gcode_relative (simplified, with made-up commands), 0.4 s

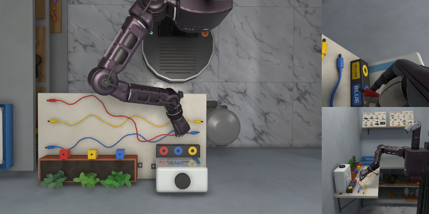R 530 -57 91, 51 -18 -84, 65 73 23, 4, tips 14 27 104, 13 49 106, 5 38 52, -8 36 47, -18 35 43. Base. Camera 399 -160 1207, 2 2 -100, 0 100 2

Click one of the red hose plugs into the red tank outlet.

G91 G1 X35.7 Y-24.4 Z2.5 A-11.8 B-7.0 C8.0 S0.0
